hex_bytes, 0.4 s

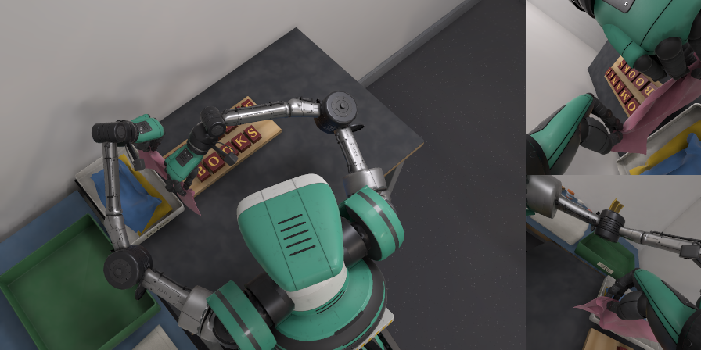R -259 1352 621, -11 99 -11, -77 -15 -61, 0, tips 13 43 125, 25 56 126, 6 59 125, -10 43 56, -22 42 51. L -357 1355 754, -18 98 12, -79 -8 -60, 0, tips 15 -32 124, 24 -44 124, 7 -44 124, -10 -43 56, -22 -42 51. Base. Camera 1520, -3 90 44, 100 4 0

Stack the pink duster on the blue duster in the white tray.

6D29F085579480B7F1FFA8008008008008008008008008008008008008008008006E99F98647E37837F0FFF800800800800800800800800800800800800800800800800800800
